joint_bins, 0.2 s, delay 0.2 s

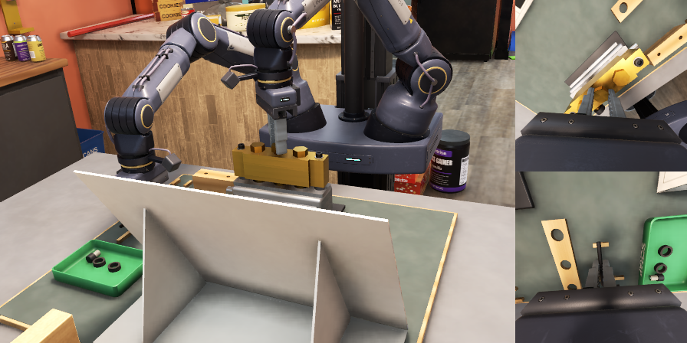R joints 1 65 5 42 -25 74 -82, 667 -210 43, 0 0 -100, 100 1 0, 6. L joints -56 51 -49 76 18 72 145, 503 8 169, 0 0 -100, -73 -68 0, 25. Torso joints 486. Base. Camera 1363 422 542, -80 -43 -41, -44 89 -8

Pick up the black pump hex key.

126 124 128 123 129 137 127 0 139 122 149 128 111 126 52 0 128 128 128 128
